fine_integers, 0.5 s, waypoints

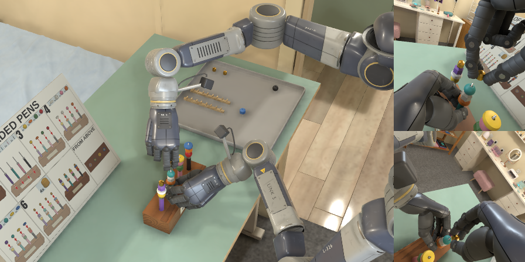R 559 -33 176, 4 2 -100, -18 98 1, 5, tips 15 36 124, 24 56 126, 6 56 126, -10 42 60, -22 40 54. L 558 -33 86, 74 -36 -57, -43 -90 0, 5, tips 15 -39 124, 21 -57 125, 4 -60 125, -12 -54 122, -27 -55 109. Base. Camera 393 808 1111, 9 -71 -70, -99 -12 0
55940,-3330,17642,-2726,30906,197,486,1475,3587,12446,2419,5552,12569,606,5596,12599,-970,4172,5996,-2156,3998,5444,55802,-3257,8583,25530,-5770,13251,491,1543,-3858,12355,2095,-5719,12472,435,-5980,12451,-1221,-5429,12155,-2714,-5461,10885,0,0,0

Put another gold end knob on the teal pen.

55653,-3293,15899,-2697,30569,355,0,1575,4187,12346,2287,5308,12479,596,5226,12447,-974,4183,5981,-2103,3998,5522,55762,-3350,8547,25489,-5755,13289,0,1752,-5205,11845,2049,-4842,12105,471,-5162,12103,-1218,-5352,12148,-2797,-5476,10961,6,28,4
